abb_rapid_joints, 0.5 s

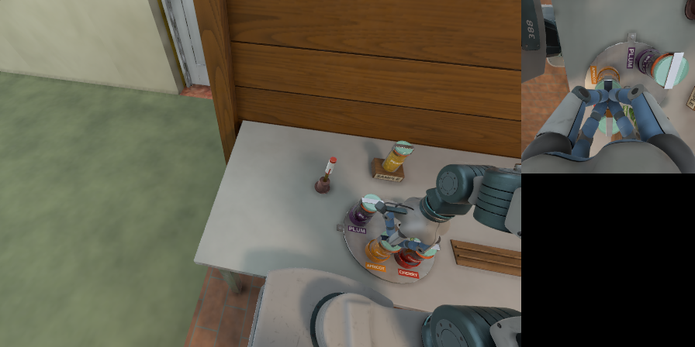R joints 84 -95 -10 141 0 49 54, 305 -122 150, 0 0 -100, 73 -68 0, 6, tips 0 -12 158, 14 0 158, 0 13 158, -15 0 158. Torso joints 596. Base. Camera 10 179 757, 56 13 -82, 23 -97 0
MoveAbsJ [84.0,-94.6,-9.8,140.6,-0.1,49.1,53.7], vmax, fine, tool0;
g_MoveTo 5.6;
Set_thumb [0.0,-11.6,158.0];
Set_index [14.3,0.0,157.5];
Set_middle [0.0,12.9,158.0];
Set_ring [-14.9,0.0,157.6];
Set_torso [595.9];
Set_base [0.0,0.0,0.0];

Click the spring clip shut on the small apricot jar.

MoveAbsJ [83.7,-94.2,-8.4,141.5,-0.2,46.9,53.7], vmax, fine, tool0;
g_MoveTo 0.0;
Set_thumb [0.0,-5.2,157.0];
Set_index [6.7,0.0,157.3];
Set_middle [0.0,4.7,156.8];
Set_ring [-7.0,0.0,157.3];
